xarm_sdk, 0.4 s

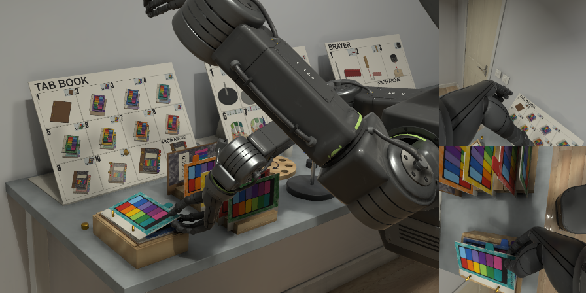R 545 119 78, 77 52 -37, -13 -44 -89, 2, tips 13 32 103, 18 47 105, 2 46 103, -10 42 101, -23 44 91. L 628 49 490, 66 -54 -53, -63 -77 0, 81, tips 13 10 103, 18 -89 104, 3 -90 105, -11 -90 102, -24 -88 86. Base. Camera -226 922 643, 60 -72 -35, -76 -65 4
right.set_servo_cartesian([545.4, 119.3, 77.9, -112.6, -15.4, -49.6])
right.set_gripper_position(21)
right.move_thumb(13.4, 32.1, 103.0)
right.move_index(18.2, 47.1, 105.0)
right.move_middle(2.1, 46.4, 103.4)
right.move_ring(-9.9, 41.7, 101.3)
right.move_little(-22.6, 44.2, 91.5)
left.set_servo_cartesian([627.6, 48.8, 490.1, 179.8, -58.0, -39.2])
left.set_gripper_position(850)
left.move_thumb(12.7, 10.3, 103.3)
left.move_index(17.7, -89.0, 104.3)
left.move_middle(3.3, -89.5, 105.3)
left.move_ring(-10.5, -90.1, 102.1)
left.move_little(-23.6, -87.9, 85.7)
base.move(0.0, 0.0, 0.0)

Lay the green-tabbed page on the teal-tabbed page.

right.set_servo_cartesian([536.9, 113.1, 76.6, -112.6, -15.4, -49.6])
right.set_gripper_position(39)
right.move_thumb(13.2, 32.0, 103.2)
right.move_index(18.2, 48.6, 105.4)
right.move_middle(2.1, 47.7, 103.5)
right.move_ring(-10.0, 42.2, 101.4)
right.move_little(-22.7, 44.6, 91.6)
left.set_servo_cartesian([627.5, 48.7, 490.1, 179.9, -58.0, -39.3])
